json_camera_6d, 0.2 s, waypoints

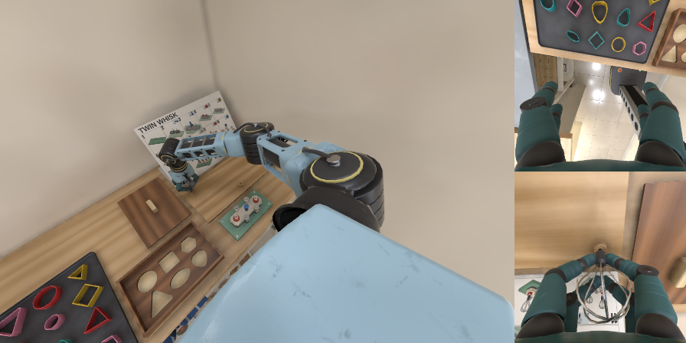R -301 55 765, -10 54 83, -71 55 -44, 9, tips 18 -12 130, 19 13 130, -19 7 130, -19 -4 131. L -430 427 163, 0 63 77, 56 -64 53, 112, tips 19 66 131, 19 -66 131, -19 -66 131, -19 66 131. Base. Head -56 51. Camera 687, 0 -64 -77
{"right": {"position": [-0.301, 0.055, 0.765], "rotation": [0.698, 0.636, -0.330, -0.709, 0.547, -0.444], "gripper": 0.009, "thumb": [0.018, -0.012, 0.130], "index": [0.019, 0.013, 0.130], "middle": [-0.019, 0.007, 0.130], "ring": [-0.019, -0.004, 0.131]}, "left": {"position": [-0.430, 0.427, 0.163], "rotation": [-0.831, -0.430, 0.354, 0.556, -0.642, 0.527], "gripper": 0.112, "thumb": [0.019, 0.066, 0.131], "index": [0.019, -0.066, 0.131], "middle": [-0.019, -0.066, 0.131], "ring": [-0.019, 0.066, 0.131]}, "base": [0.000, 0.000, 0.000], "head": [-0.982, 0.882]}

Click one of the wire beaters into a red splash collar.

{"right": {"position": [-0.276, 0.057, 0.737], "rotation": [0.828, 0.509, -0.233, -0.547, 0.646, -0.532], "gripper": 0.000, "thumb": [0.018, 0.002, 0.123], "index": [0.019, -0.010, 0.119], "middle": [-0.019, -0.016, 0.117], "ring": [-0.019, 0.020, 0.115]}, "left": {"position": [-0.430, 0.427, 0.163], "rotation": [-0.831, -0.431, 0.352, 0.556, -0.642, 0.528], "gripper": 0.112, "thumb": [0.019, 0.066, 0.131], "index": [0.019, -0.066, 0.131], "middle": [-0.019, -0.066, 0.131], "ring": [-0.019, 0.066, 0.131]}, "base": [0.000, 0.000, 0.000], "head": [-0.981, 0.881]}
